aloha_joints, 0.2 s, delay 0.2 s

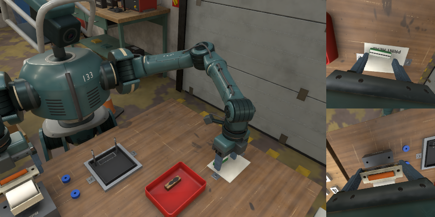R joints 106 53 -80 119 -70 104 -123, 361 -198 112, 0 0 -100, -23 97 0, 99. L joints 117 51 -123 79 108 -84 29, 518 369 23, -3 1 -100, -12 99 2, 66. Torso joints 263. Base. Camera 843 -44 586, -71 39 -59, 49 87 0
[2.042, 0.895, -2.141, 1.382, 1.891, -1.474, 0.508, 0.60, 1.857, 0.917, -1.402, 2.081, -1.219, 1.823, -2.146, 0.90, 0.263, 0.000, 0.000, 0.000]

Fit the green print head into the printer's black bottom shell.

[2.042, 0.894, -2.136, 1.373, 1.900, -1.483, 0.501, 0.60, 1.858, 0.917, -1.401, 2.081, -1.218, 1.823, -2.146, 0.81, 0.263, 0.000, 0.000, 0.000]
